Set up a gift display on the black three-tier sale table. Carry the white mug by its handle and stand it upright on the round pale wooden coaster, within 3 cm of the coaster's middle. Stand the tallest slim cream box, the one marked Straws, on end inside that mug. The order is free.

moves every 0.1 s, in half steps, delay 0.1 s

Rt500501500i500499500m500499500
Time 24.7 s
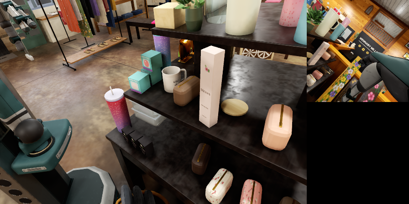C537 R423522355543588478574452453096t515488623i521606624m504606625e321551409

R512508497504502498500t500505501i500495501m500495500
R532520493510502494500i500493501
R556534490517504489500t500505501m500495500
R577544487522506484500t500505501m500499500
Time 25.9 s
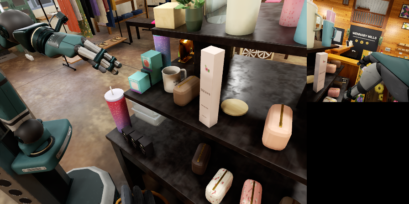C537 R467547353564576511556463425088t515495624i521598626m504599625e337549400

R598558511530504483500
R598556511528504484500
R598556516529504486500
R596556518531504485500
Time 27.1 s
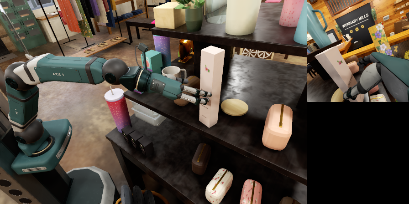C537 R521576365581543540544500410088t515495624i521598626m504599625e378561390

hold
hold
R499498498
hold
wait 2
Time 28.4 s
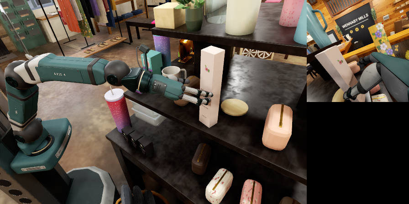C537 R521577365582542540544500410088t515495624i521598626m504599625e378559390

Re502472499
R500502500e502468499
Re502466499
Re504464498
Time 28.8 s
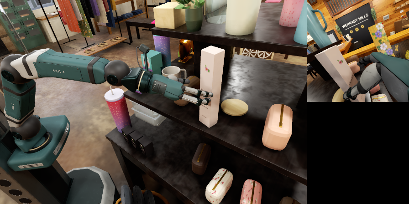C537 R521577365582542540544500410088t515495624i521598626m504599625e378553390

Re504462498
Re506460498
Re506460498
Re508462499
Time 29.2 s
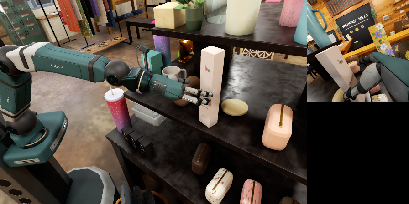C537 R521577365581542540544500410088t515495624i521598626m504599625e379545390

Re508464499
Re508464499
Re510464498
Re510464498
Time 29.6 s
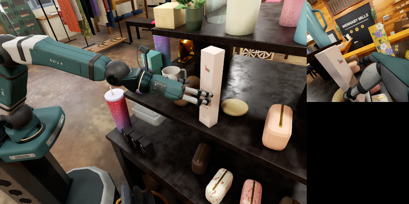C537 R521577365581542540544500410088t515495624i521598626m504599625e381537389

Re510464498
Re512464497
Re512464497
Re512466497
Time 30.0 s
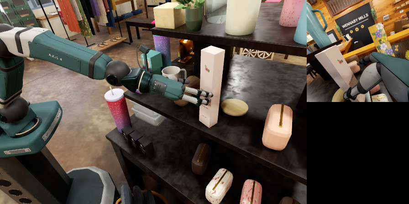C537 R521577365581542540544500410088t515495624i521598626m504599625e383530389

R500500500e512468497
Re510474498
R500498500e508480499
Re506484498
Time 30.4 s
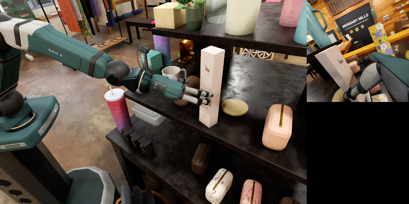C537 R521577365581542540544500410088t515495624i521598626m504599625e386523388

hold
Re504490498
hold
hold
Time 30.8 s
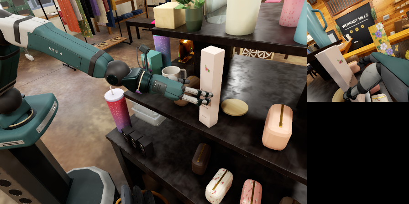C537 R521577365581542540544500410088t515495624i521598626m504599625e387521388

hold
hold
R511504506t500505500i500496500m500495500
R524510512500498500500
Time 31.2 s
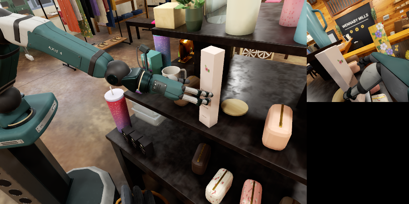C537 R521577365581542540544500410088t515495624i521598626m504599625e387520388

R532514515501496502500t500504500i500496500m500495500
R532516515t500502500i500499500m500499500
R532514515500496500500t500510501i500494501m500496500
R533514517t500503500i500499500m500499500
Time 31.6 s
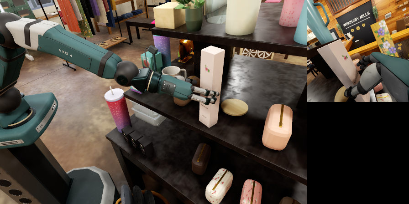C537 R527580368580543542546500411078t515500625i521594626m504593625e392524388

R528514514500498500500t500509500i500495500m500496500
R520510511500498500500t500495499i500502499m500501500
R511504506
hold
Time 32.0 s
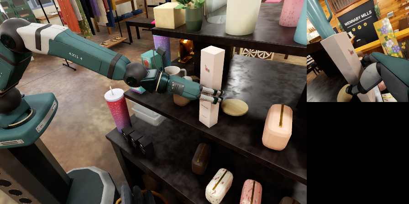C537 R533582371579543544548500412071t515505625i521590626m504591625e396528389

Rt500498500
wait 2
Rt500505500i500495500m500495500
hold
Rt500505500i500495500m500495500
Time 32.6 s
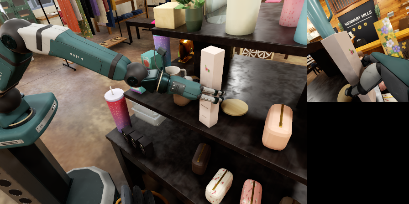C537 R533582371579543544548500412074t515502624i521591625m504591625e397529389

Rt500505500i500495500m500495500
Rt500505500i500495500m500495500
Rt500505500i500495500m500495500
Rt500504500i500495500m500495500
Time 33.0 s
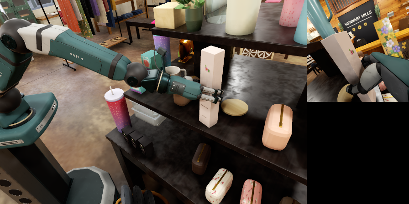C537 R533582371579543544548500412059t515510624i521583625m504584625e397529389

Rt500504500i500495500m500495500
Rt500504500i500495500m500495500
Rt500504500i500495500m500495500
Rt500504500i500495500m500495500
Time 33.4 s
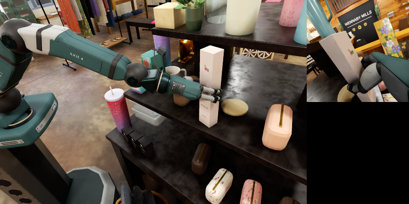C537 R533582371579543544548500412049t515514624i521577625m504578625e397529389

Rt500501500i500499500m500499500
Rt500507499i500497499m500499499
Rt501514498i500494499m500497499
Rt501517498i500491499m500495499
Rt501515498
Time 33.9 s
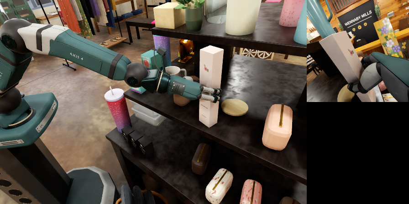C537 R533583371579543544548500412045t515516624i521576625m504577625e397529389

Rt501516497i500488498m500492498
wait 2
R506486493m500493499
R515474483500502500500
R531480465500504500500
R544492449500506500500
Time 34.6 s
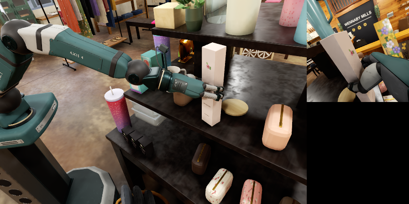C537 R535580370579543543548500412044t515516624i522575625m504576625e397529388

R551500440500506500500
R550500438500506500500
R547498437500508500500
R546498438502508499500
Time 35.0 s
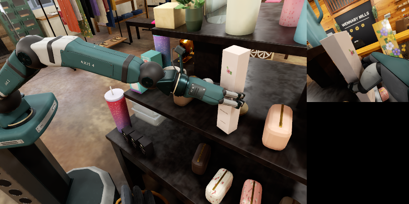C537 R546579357581543539543501410044t515516624i522575625m504576626e405540384

R537502443
R528508454500504500500
R516514472
R506518489499502498500
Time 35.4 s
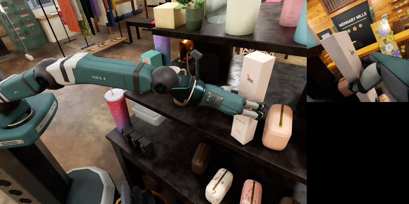C537 R553580348582544537540501408044t515516624i522575625m504576626e412557378

R500512496
hold
hold
hold
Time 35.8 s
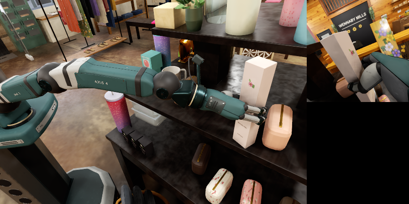C537 R554582346583543536540501408044t516516624i522575625m504576626e413560378

hold
Rt500508499i499495499m500497499
Rt499500500i500499500m500499500
R498500501t500498500i500502500m500502500
Rt500496500i500504500m500504500
Rt500491500i500511500m500512500
Rt500479500i500523500m500521500
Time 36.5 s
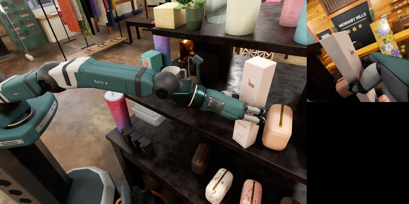C537 R554582346583543536540501408049t516513624i521577625m504578626e413560378

Rt500479500i500523500m500524500
Rt500484498m500517499
Ri500507498
Ri500503499
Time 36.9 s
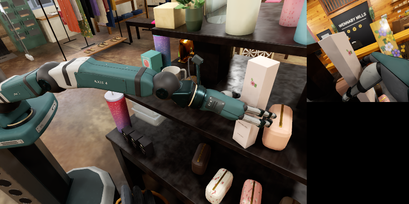C537 R554583346583543536540501408094t515492624i521602625m504601626e413560378

hold
hold
hold
hold
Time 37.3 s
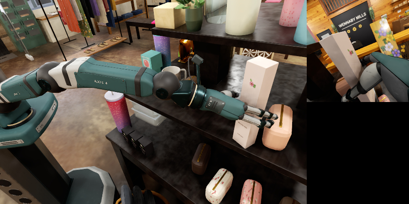C537 R554583346583543536540501408096t515488623i522606624m504606625e413560378

hold
hold
hold
hold
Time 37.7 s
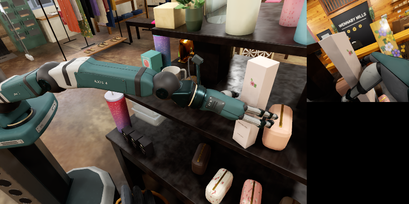C537 R554583346583543536540501408096t515488623i522606624m504606625e413560378

hold
hold
R490494496
R473486487500502500500
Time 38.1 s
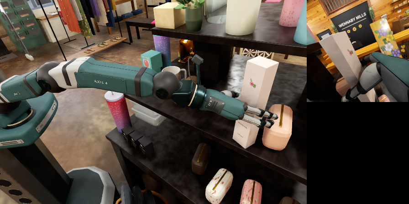C537 R554583346583543536540501408096t515488623i522606624m504606625e413560378

R456476482500504500500
R444472480500504500500
R438480498499502503500
R438498528498498505500
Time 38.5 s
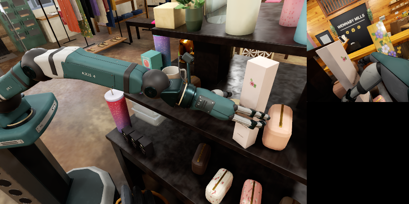C537 R547579343584543534538501407096t515488623i522606624m504606625e407546378

R444516558496492506500
R457532579496490506500
R473544587494486507500
R493550587494484507500
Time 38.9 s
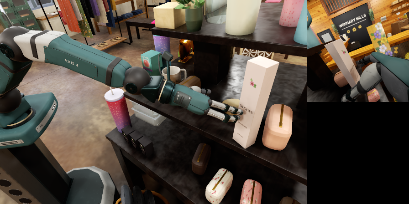C537 R534581352581546536541500409096t515488623i522606624m504606625e398532382

R514552581492484508500
R536552572492486506500
R553548560493486505500
R562544550493488505500
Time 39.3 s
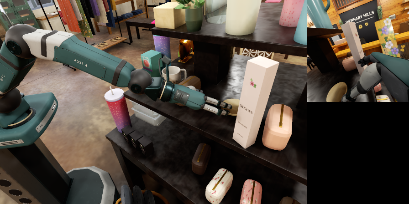C537 R536592368575551542550497414096t515488623i522606624m504606625e401534387

R566540544493490505500
R567538541493490503500
R564536538493490503500
R558532536494492502500
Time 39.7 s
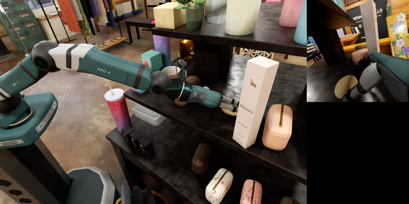C537 R549601379569556545558494418096t515488623i522606624m504606625e411549389

R549526529496494502500
R536520524496494502500
R521512515
R509504507
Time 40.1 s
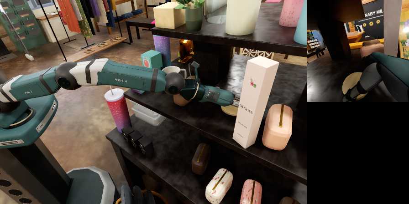C537 R559607386565560547562493422096t515488623i522606624m504606625e418569392

hold
hold
hold
hold
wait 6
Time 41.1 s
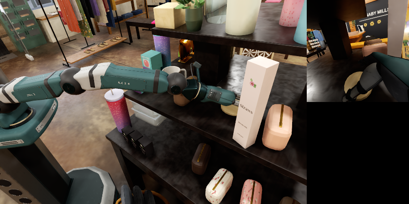C537 R560607386565560547563493422096t515488623i522606624m504606625e419573392

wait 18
R499510498
R499520498
R500522500
R498520501
R498518501
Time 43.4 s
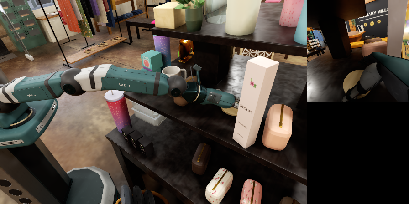C537 R560610386565560547563492422096t515488623i522606624m504606625e419574392

R500516500
R500510500
R500504500
hold
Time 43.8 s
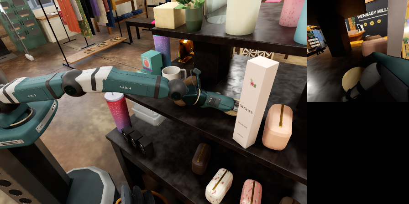C537 R560614386565560547563493422096t515488623i522606624m504606625e419575392

hold
hold
Rt500506501i500495501m500496500
Rt500510501i500491501m500494500
Rt500508501i500492501
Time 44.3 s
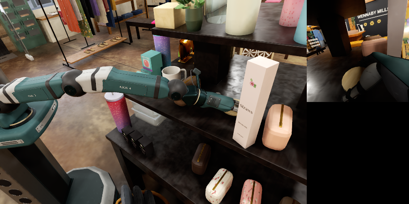C537 R560614386565560547563493422096t515491624i521602625m504604625e419575392

Rm500494500
Rt500504501m500499501
Rt500508502i500497501m500498501
Rt500510502i500496501
R492500490t499508501m500496500
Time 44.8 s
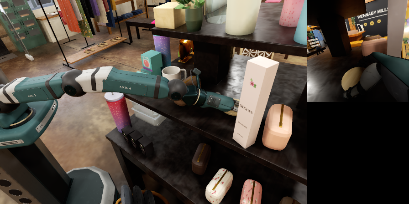C537 R560614386565560547563493422087t516496624i521596626m504601625e419575392

R481500480500502500500t499506500m500494500
R471500473500504500500
R467500473500504500500
R470500476
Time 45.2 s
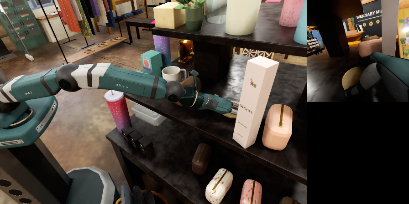C537 R558614384566560546562492422083t516499625i521593626m504602625e418567390

R477500481500502500500
R488500488
R496500495
hold
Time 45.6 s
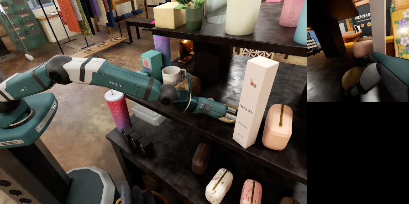C537 R552614379567559544560492420083t516499625i521593626m504602625e415559389

hold
R500500500500500500500t499504500i500499500m500496500
Rt500501500i500499500m500499500
Rt500498500i500502500m500502500
R500498500t500496500i500505500m500504500
Rt500491499i500506500
Rt500491499i500508499
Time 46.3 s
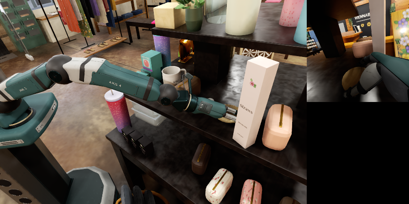C537 R552613379567560544559492420090t516496624i521596626m504605625e415559389

Rt499494499i500507498
Ri500505498
hold
Ri500504499
R500494500
R500478500
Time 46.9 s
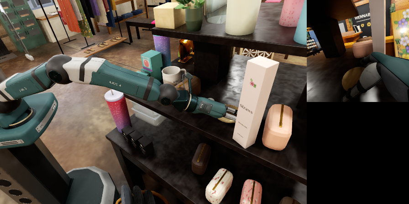C537 R552613379567560544560492420096t515488623i521601626m504606625e415559389

R494458502499500503500
R481440506498498505500
R465428510499498507500
R453420513498498510500
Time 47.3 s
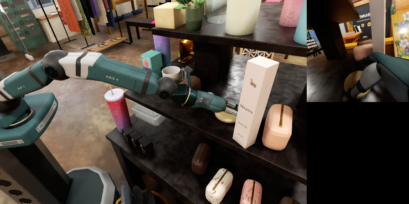C537 R551608379566560544560493420096t515488623i521604625m504606625e413553389

R448420520496496512500
R441426529495494515500
R437438541494490516500
R432456554493488514500
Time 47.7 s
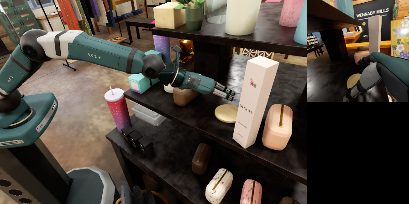C537 R539590383560566545563496422096t515488623i521604625m504606625e403536392

R430472566492486512500
R429484573491484510500
R429490573489482511500
R429494573489482511500
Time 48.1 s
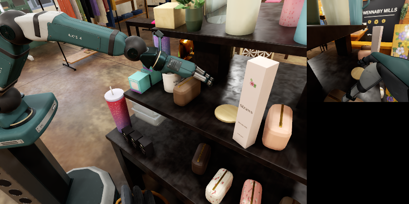C537 R526583393551573546569497428096t515488623i521604625m504606625e391523396

R429496575489480511500
R437502578490480513500
R451508579490480513500
R467514577492480512500
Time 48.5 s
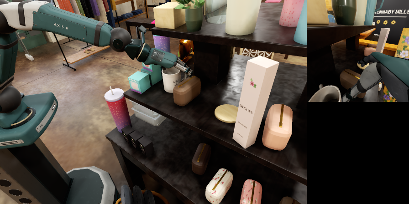C537 R509582410538580546579497439096t515488623i521604625m504606625e381515401

R477516570491482510500
R488514555495486509500
R494510537496490506500
R497504519
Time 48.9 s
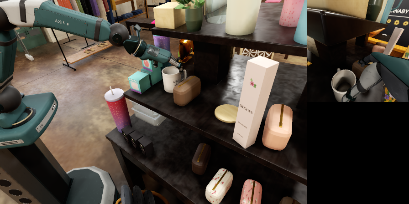C537 R503585423527585545586500450096t515488623i521604625m504606625e379514404

R499500507
hold
hold
R503514507
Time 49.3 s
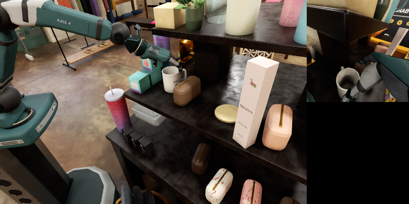C537 R503586426525586545588500452096t515488623i521604625m504606625e380514405

R508526514500498500500
R510532520500496500500
R510532520
R509528516500498500500
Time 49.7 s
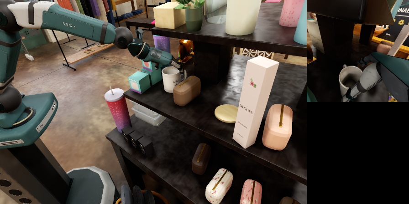C537 R504591429524586546588500453096t515488623i521604625m504606625e382516406

R507524512500498500500
R506514508
hold
hold
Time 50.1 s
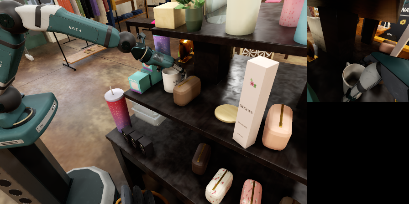C537 R506595431523586546589500454096t515488623i521604625m504606625e385518407

hold
Rt500511501i500488500m500487500
hold
Rt500514501i500489500m500488500
Rt500501500i500503500m500502500
